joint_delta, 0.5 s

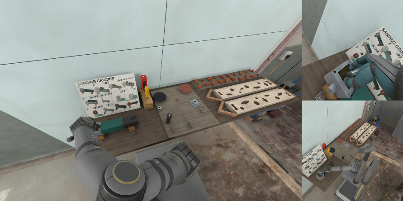R joints -109 47 -66 100 30 31 25, 369 400 103, 0 0 -100, 97 25 0, 23, tips 13 21 104, 18 57 105, 4 56 104. Torso joints 586. Base. Camera 13 139 674, 63 -17 -76, -27 -96 0

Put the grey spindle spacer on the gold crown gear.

R485466457473469557499522t500485501i500509500m500517502 B500500500
